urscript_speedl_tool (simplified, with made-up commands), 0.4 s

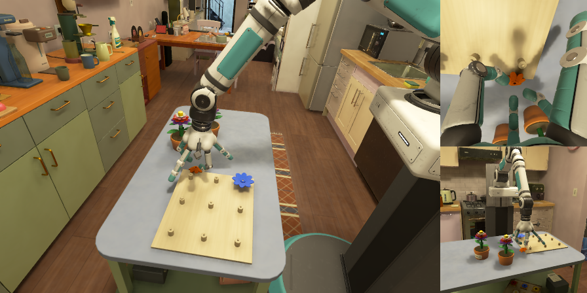R -47 501 620, -8 100 5, -58 -9 81, 33, tips 0 -24 132, 113 -37 129, 15 20 133, -14 20 133, -113 -37 129. Base. Camera 546, 4 57 82, 100 -6 0

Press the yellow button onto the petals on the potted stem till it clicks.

speedl(in_tool([-0.002, -0.005, 0.048, 0.00, 0.00, 0.00]), a=5)
rq_move(201)
set_thumb([0.000, 0.000, 0.000])
set_index([0.000, 0.000, 0.000])
set_middle([0.000, 0.000, 0.000])
set_ring([0.000, 0.000, 0.000])
set_little([0.000, 0.000, 0.000])
set_base([0.000, 0.000, 0.000])
